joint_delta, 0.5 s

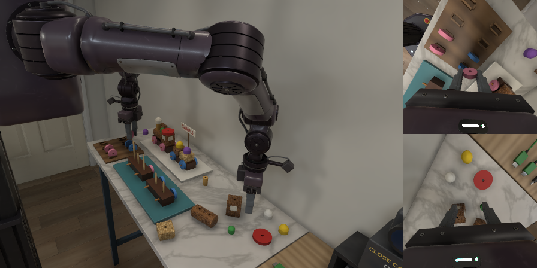R joints 92 48 -127 83 -55 5 -7, 500 -332 87, 0 -1 -100, -73 -69 0, 57. L joints 80 61 -113 111 -62 -16 81, 375 271 83, 0 0 -100, 83 56 0, 30. Torso joints 856. Base. Camera 10 -756 604, 53 73 -43, 82 -57 4

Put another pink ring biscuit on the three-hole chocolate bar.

R501501500501499500500500 L469376536480471480825498 B500500500
